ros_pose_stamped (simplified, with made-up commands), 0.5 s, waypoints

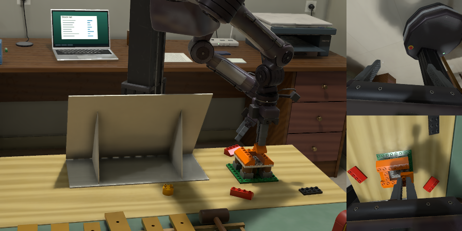R 381 -223 867, 0 0 -100, 55 -83 0, 8. L 184 349 643, -46 -19 -87, 21 -97 10, 110. Base. Camera 642 -1711 1472, -33 88 -34, 93 37 6
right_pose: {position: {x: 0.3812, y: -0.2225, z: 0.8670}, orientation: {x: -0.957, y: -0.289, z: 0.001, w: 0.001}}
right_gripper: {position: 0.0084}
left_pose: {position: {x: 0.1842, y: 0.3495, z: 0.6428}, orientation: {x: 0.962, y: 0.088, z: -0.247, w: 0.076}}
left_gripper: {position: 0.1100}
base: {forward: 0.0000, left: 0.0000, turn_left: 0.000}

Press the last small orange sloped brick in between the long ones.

right_pose: {position: {x: 0.3766, y: -0.2234, z: 0.8540}, orientation: {x: -0.951, y: -0.309, z: 0.001, w: 0.001}}
right_gripper: {position: 0.0004}
left_pose: {position: {x: 0.1846, y: 0.3496, z: 0.6429}, orientation: {x: 0.962, y: 0.087, z: -0.247, w: 0.077}}
base: {forward: 0.0000, left: 0.0001, turn_left: 0.000}
